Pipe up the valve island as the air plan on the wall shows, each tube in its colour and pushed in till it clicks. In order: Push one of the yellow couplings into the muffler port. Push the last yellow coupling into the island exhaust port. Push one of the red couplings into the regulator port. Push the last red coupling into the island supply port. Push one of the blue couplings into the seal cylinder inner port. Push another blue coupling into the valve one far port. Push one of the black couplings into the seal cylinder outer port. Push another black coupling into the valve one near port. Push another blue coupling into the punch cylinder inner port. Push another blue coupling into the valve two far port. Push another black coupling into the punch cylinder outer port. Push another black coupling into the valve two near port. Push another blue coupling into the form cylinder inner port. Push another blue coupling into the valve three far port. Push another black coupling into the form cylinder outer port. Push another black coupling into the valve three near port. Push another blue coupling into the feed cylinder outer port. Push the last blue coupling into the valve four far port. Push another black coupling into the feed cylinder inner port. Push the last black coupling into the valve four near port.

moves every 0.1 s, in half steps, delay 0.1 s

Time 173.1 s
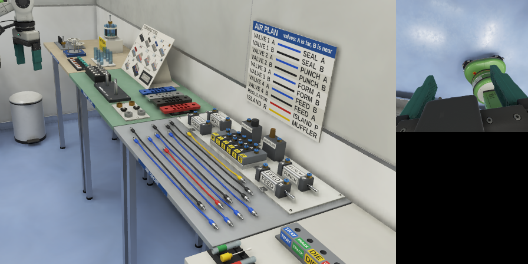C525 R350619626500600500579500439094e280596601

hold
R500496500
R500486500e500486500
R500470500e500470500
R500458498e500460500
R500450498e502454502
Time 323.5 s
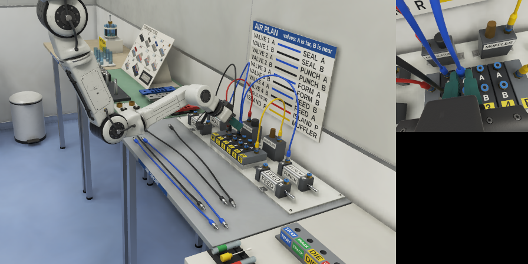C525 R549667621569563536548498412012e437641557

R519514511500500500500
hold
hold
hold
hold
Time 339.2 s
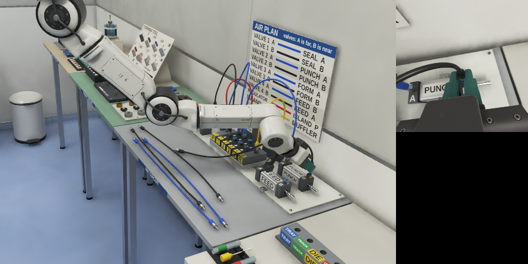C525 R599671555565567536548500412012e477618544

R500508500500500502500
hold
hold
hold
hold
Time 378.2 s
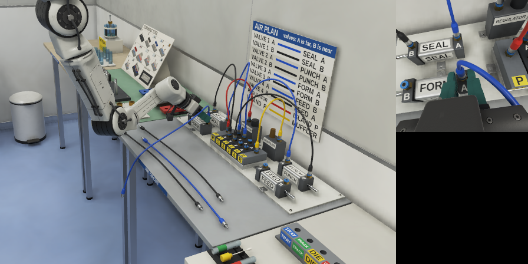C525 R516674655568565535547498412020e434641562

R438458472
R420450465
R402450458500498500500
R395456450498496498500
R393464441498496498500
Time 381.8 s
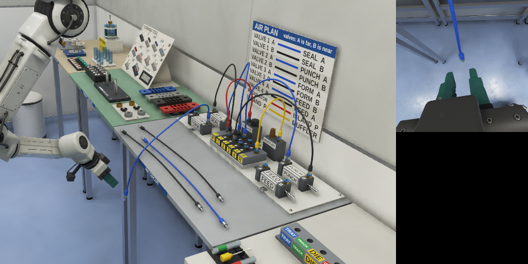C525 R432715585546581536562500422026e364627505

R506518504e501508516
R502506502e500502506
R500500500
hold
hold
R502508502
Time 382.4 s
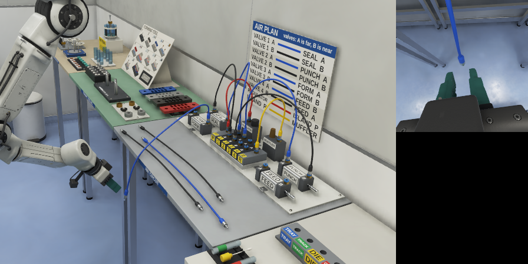C525 R433718586547580537562500422026e364628507

R506518504500502500500
R510530507
R513536509
R517536513500500498500
R519530515
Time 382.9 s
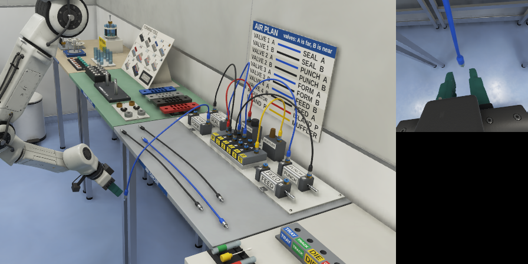C525 R435725587547580537562500421026e366632513

R517522513
R517516511
R513510511
R510506509
R504502504
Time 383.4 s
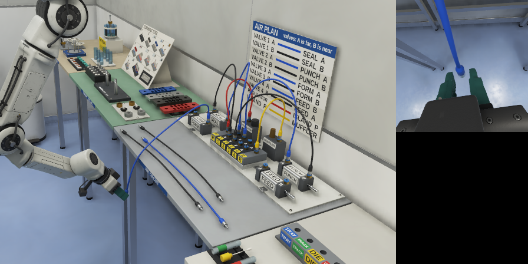C525 R440730591548579537562500421026e369635517

R502500502
hold
R500500500500500500474
hold
hold
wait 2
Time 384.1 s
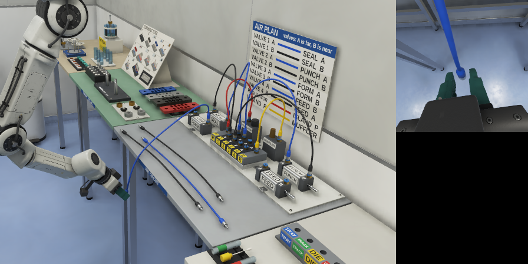C525 R440730591548580537562500421025e370635517

hold
hold
hold
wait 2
R498476498
R496448498
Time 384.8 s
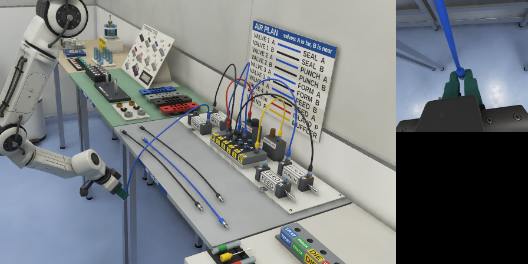C525 R440730591548580537562500421012e369635516

R494420498
R492398498e491476443
R494384496
R496378498
R500374500502502498500
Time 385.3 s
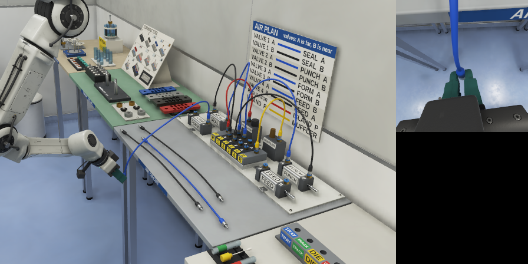C525 R438705590548580537562500421012e367628503

R504374500
R516376501500502498500
R530382504502502496500
R560400506504504494500
R590422509504506492500
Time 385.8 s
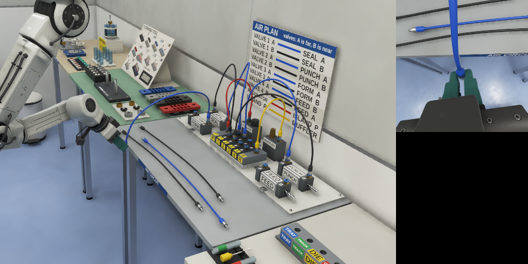C525 R443673590550578538560500420012e368628500

R611446513505508490500
R621466513505508490500
R626478512504506492500
R626486512504506492500
R626492512505506490500
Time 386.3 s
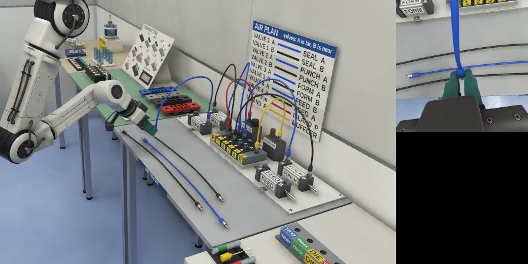C525 R473662594558573538556499417012e384640515

R628496512505506490500
R625498514504506492500
R625500516504506494500
R625504518504506494500
R623506521504506492500
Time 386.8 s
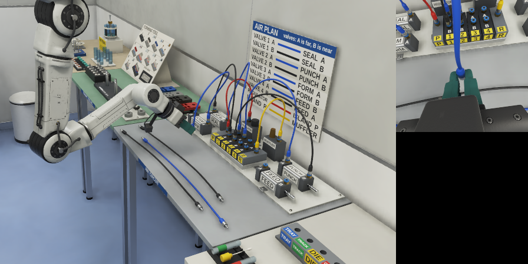C525 R507661597564567537551499414012e404647534

R621506527
R620506535502504494500
R618510541
R612512543502502496500
R598514544
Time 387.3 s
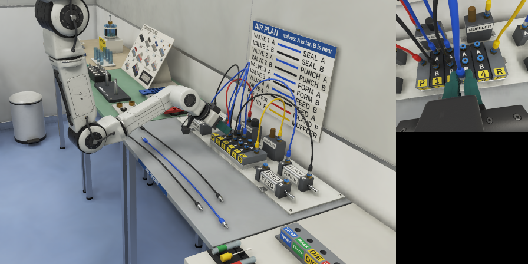C525 R539664606568563537548499412012e427645552

R580518539500502498500
R556522529
R537522520
R517516511
hold
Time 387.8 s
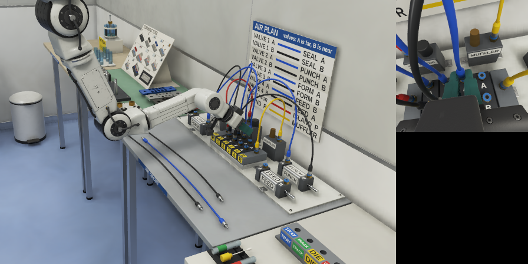C525 R556668614570562537547499412012e439640560

hold
hold
hold
hold
hold
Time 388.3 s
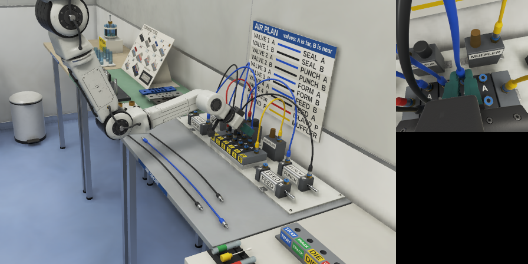C525 R556669615570562536547499412012e438640560

R500500500
R500504500502500500500
R500510500
R500512498502500500500
R500510498
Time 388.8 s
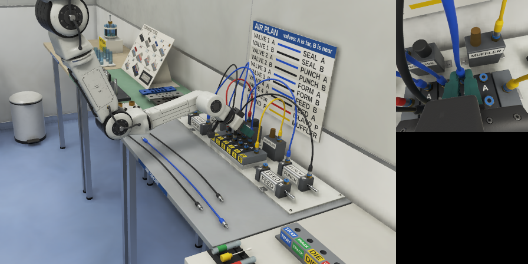C525 R556671615569562537547500412012e438640560

R500508500
R498508500
R498508500500500502500
R500508500
R498508500
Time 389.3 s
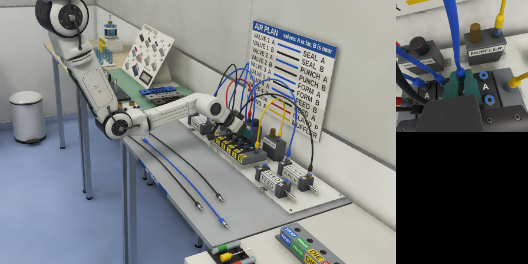C525 R556672614569562537547501412012e438640560

hold
hold
hold
hold
R498514498
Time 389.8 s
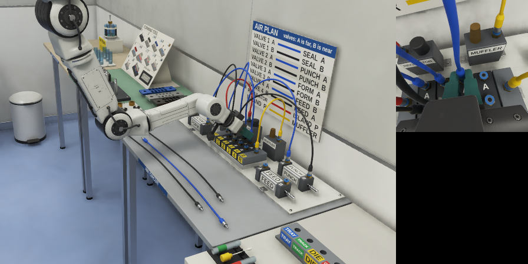C525 R556672614569561538547501412012e438640560

R498520498
R496526498498500504500
R496530498496500506500
R494530498496500508500
R494536498
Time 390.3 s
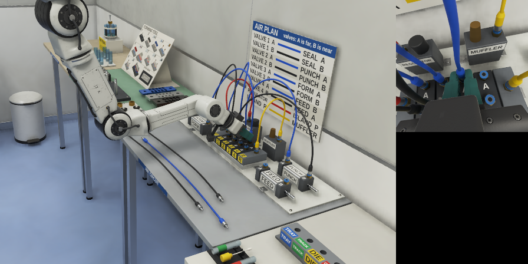C525 R556673614570561538547500412012e438640560

R494540496495500510500
R494542496
R494546496
R492548496
hold
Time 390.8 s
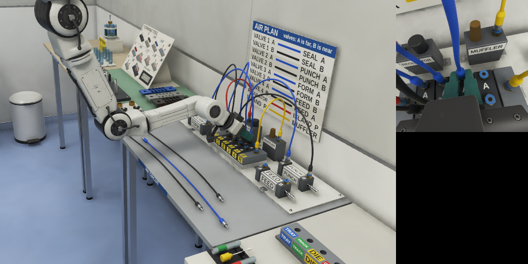C525 R556674614570560538547501412012e438641560

R494540496
R496528498495500510500
R498516498498500506500
R498508500498500504500
R500500500500500502500
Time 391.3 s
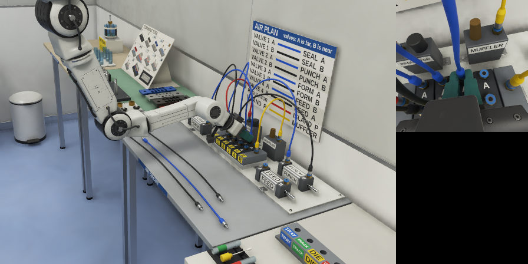C525 R556674614570561538547501412012e438641560

R500498500
R500496500
hold
hold
R500498500500500500510
R500498500500500500507
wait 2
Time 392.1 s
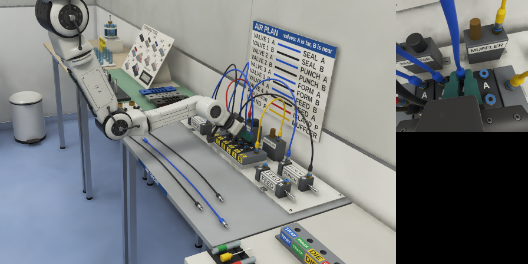C525 R556674614569562538547501412015e438640560

hold
hold
hold
R481488491
R459474480502502502500
R432464468505504510500
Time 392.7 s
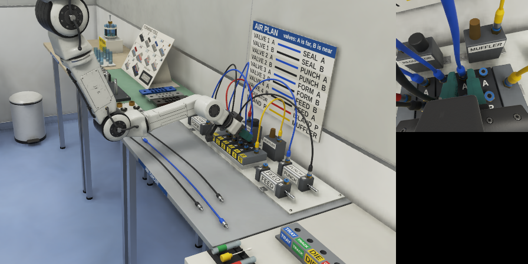C525 R553673613569562538547501412019e437641559

R410460463507508518500
R392460467510512527500
R381466479516516537500
R380476495517518545500
R385482509515518547500
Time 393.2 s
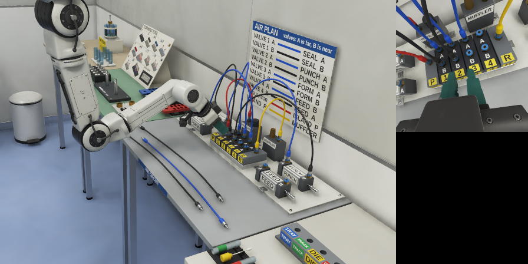C525 R524662606555574538533523408019e421646548

R391488521515520549500
R396494530515520549500
R400500536513520551500
R399504540511520551500
R401506544511522551500
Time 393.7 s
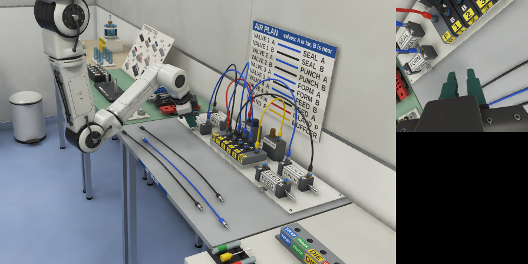C525 R497661614527587541501542409019e418647547

R401510546511522551500
R401514546509522551500
R399518546507522549500
R399522546505522548500
R399526546505522550500
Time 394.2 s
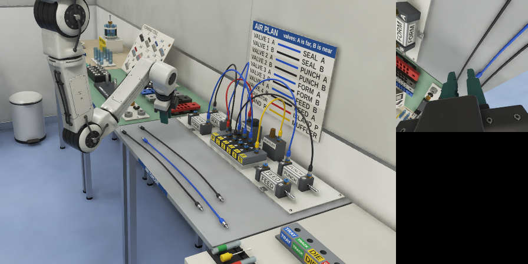C525 R473664624499589545467542415019e416647547

R401530546503524550500
R403532546501524548500
R405534546501526548500
R411536545499526546500
R428534538498522540500
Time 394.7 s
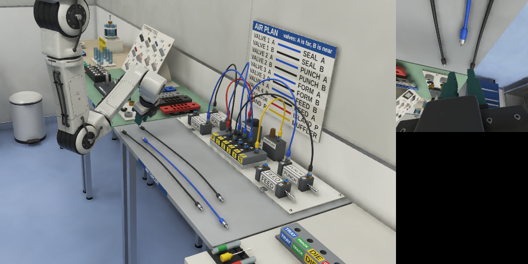C525 R445674638469581550432518429019e412647544

R446528531496520534500
R467522522496516526500
R481516515497512518500
R492508508
R498502502500502504500
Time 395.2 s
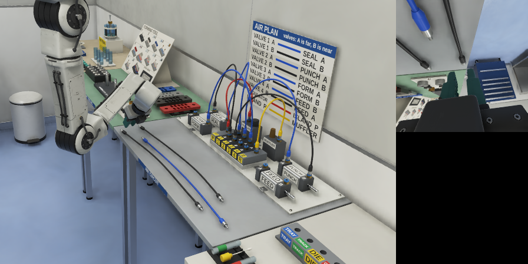C525 R436679643459575552422500438019e412647544

hold
hold
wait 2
R496504508
R487508513
R481516521500500498500
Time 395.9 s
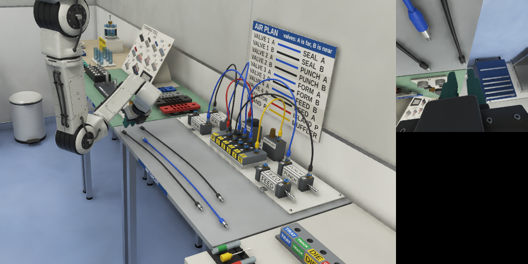C525 R435680644458574552421500438019e412647544

R478524525
R479526523
R483528519
R489526513
R494524508
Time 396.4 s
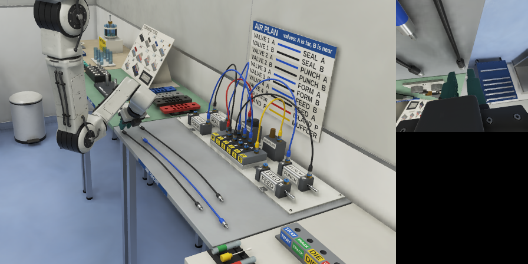C525 R430687650459575552421500438019e412647546

R496518504
R498512502
R500506500
hold
hold
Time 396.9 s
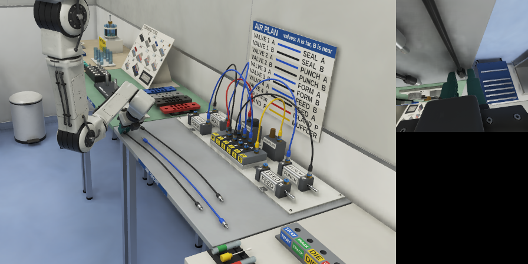C525 R430690651459575552421500438019e412647546

R500500500500500500480
hold
hold
hold
hold
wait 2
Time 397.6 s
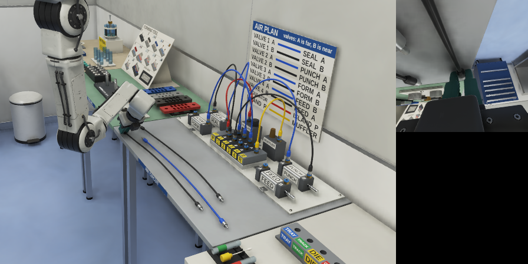C525 R430690651459575552421500438012e412647546

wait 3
R502476500500498494500
R506454500501494486500
R510442505502490472500
R516442507500486460500
R521446509501484454500
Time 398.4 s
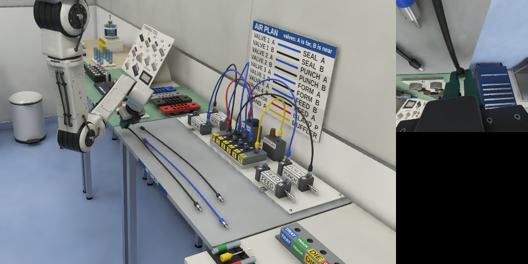C525 R431681651468580551426512434012e412647547

R527452512499484452500
R531460512497482450500
R535464512497482450500
R537468514495482450500
R541472516493484449500
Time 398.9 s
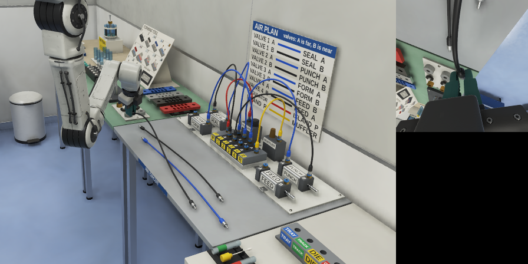C525 R440670654498588547449540423012e414646553

R545474519493484449500
R549476517491482451500
R553478519489480451500
R557482519489480451500
R559486522487480453500
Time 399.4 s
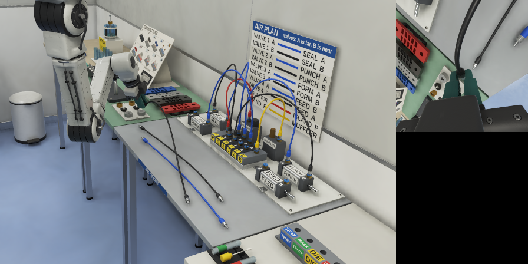C525 R452663659531585542484548414012e416645560

R565488522485478455500
R571490524483476457500
R575496525481476457500
R580500529476476459500
R588504533474474462500
